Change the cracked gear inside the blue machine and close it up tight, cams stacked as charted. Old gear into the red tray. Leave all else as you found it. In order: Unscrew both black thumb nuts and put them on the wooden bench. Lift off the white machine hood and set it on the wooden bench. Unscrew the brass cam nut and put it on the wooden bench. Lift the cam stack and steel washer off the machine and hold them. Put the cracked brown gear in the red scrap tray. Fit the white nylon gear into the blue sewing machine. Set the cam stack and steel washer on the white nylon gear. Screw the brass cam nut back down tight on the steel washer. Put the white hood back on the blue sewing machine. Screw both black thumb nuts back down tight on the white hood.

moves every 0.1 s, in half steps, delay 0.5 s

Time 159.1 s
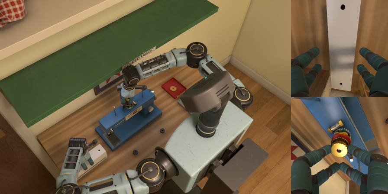C554 R475777443482598512501512401024t518480631i519520631m481506626r481494626e558713457 L423813376490599513564516425072t519544631i519456631m481456631r481544631e440723302

R524500502484650518500
R525500498484652518500
R524500494484652518500e500508500
R522502490483652520500e502506501
R520502486486652520500e500504500
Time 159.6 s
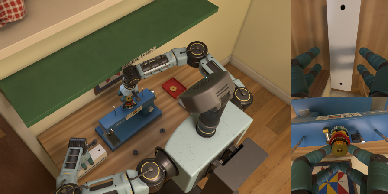C554 R477776447486597520413497451023t518481630i519520631m481506626r481494626e559712457 L423813376490599513564516425072t519544631i519456631m481456631r481544631e440723302

R517502483486652520500e502508501
R511502481486652520500e502512501
R507502480486652520500e502512501
R503502479486652520500i499478492e502512501
R500500479484652518500e502512501
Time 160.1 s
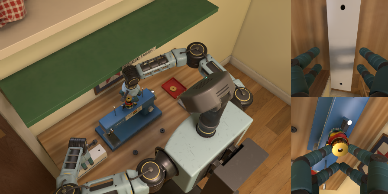C554 R482777447495598519416486552024t518481630i519521631m481506626r481494626e558713457 L423813376490599513564516425072t519544631i519456631m481456631r481544631e440723302

R494500482484652518500e500506500
R492500482484644518500
R493500489491604513500
R498500493494558508500
hold
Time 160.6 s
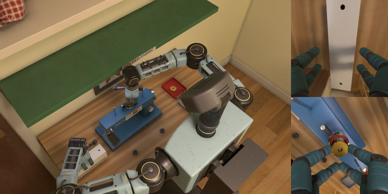C554 R484777443498599512507488599024t518481630i519521631m481506626r481494626e558715457 L423813376490599513564516425072t519544631i519456631m481456631r481544631e440723302

hold
hold
hold
Rt500507498i500489497m500497499r500503499
R504500501502496501500t499500500i500499500m500499500r500499500
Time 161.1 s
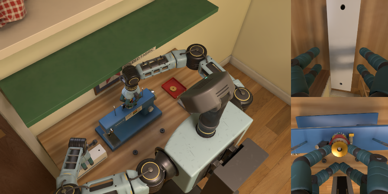C554 R482778439495600506580500560023t518481631i519520631m481506626r481494626e559716457 L423813376490599513564516425072t519544631i519456631m481456631r481544631e440723302

R504500501502492501500t500498500i500502500m500502500r500498500
R504500501501486498500t500496500i500504500m500504500r500496500
R506498502503470497500t501494500i500506500m500512502r500490502
R509498505505448494500m500514503r500487503
R511498509509412489500t500499500i500502500m500513503r500488503
R513498516513382485500m500509503r500491503e497494497
R510498519514362483500t500501500r500494502e495488496
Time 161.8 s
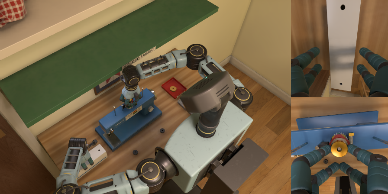C554 R482778440495600506581501559027t518479631i519521631m481507627r481492627e559716458 L423813376490599513564516425072t519544631i519456631m481456631r481544631e440723302

R507496522516354482500m500503501e495484496
R503496521516350482500m500502500
R499496520516350482500
R494496519516350482500r500499500
R490496518516350482500e497492497
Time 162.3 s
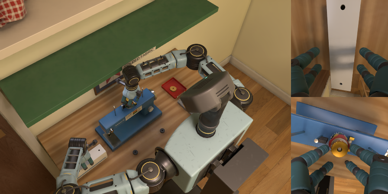C554 R483778441497600508548494587036t518474631i519526631m481522630r481478630e559716457 L423813376490599513564516425072t519544631i519456631m481456631r481544631e440723302

R485496514516350482500e495488496
R484494510516348482500
R482494506516348482500
R482496500516350482500
R483498496516350482500e498498499
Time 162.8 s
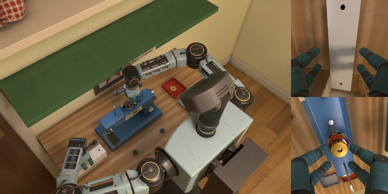C554 R483777445497599517449484584036t518474631i519526631m481525631r481475631e558714457 L423813376490599513564516425072t519544631i519456631m481456631r481544631e440723302

R482498493516350482500e497496497
R485498487516348482500e498498499
R487498484516350482500e498500499
R491500479516350482500e498500499
R497502479516350482500
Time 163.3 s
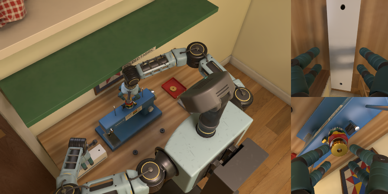C554 R479777447490597520401491494036t518474631i519526631m481525631r481475631e558713457 L423813376490599513564516425072t519544631i519456631m481456631r481544631e440723302

R500502479516348482500
R505502478516348482500
R510502479514348483500e502506501
R514502480514350483500e500502500
R517502483514350483500e500504500
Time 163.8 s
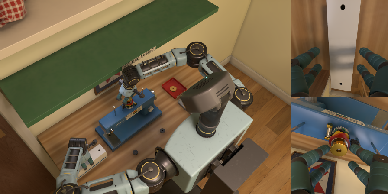C554 R475776445483597516456507411036t518474631i519526631m481525631r481475631e558712457 L423813376490599513564516425072t519544631i519456631m481456631r481544631e440723302

R520502486516350482500e498502499
R523502491516350482500e498502499
R524502494514356483500e498500499
R520500498510396488500
R511500499506440492500
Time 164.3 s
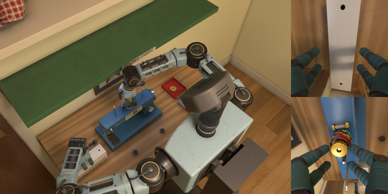C554 R476777441483598507557515420036t518474631i519526631m481525631r481475631e558713457 L423813376490599513564516425072t519544631i519456631m481456631r481544631e440723302

hold
hold
hold
hold
R504498501499502502500t500505500i500494500m500495500r500505500
